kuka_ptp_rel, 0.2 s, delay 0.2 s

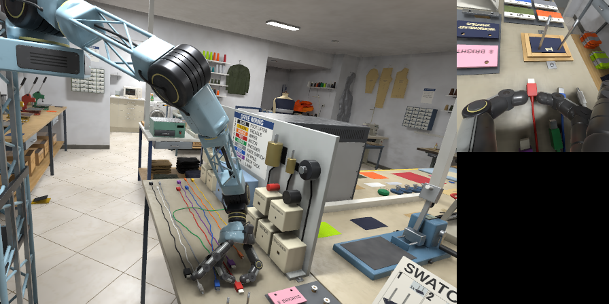R joints 50 103 38 74 62 -76 55, 583 -427 14, -23 -67 -71, -97 19 14, 14, tips 0 -21 158, 30 125 157, 0 16 160, -30 124 157. Torso joints 950. Base. Camera 230 -982 565, 43 87 -24, 90 -41 11

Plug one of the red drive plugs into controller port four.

PTP_REL {A1 0.17, A2 -0.56, A3 0.08, A4 0.78, A5 0.14, A6 -0.26, A7 0.14}
GRIP(0.0)
SET_thumb({thumb_x 0.0, thumb_y -1.1, thumb_z -1.7})
SET_index({index_x 0.0, index_y -1.9, index_z 1.7})
SET_middle({middle_x 0.0, middle_y -2.7, middle_z -1.8})
SET_ring({ring_x 0.0, ring_y -2.8, ring_z 2.4})
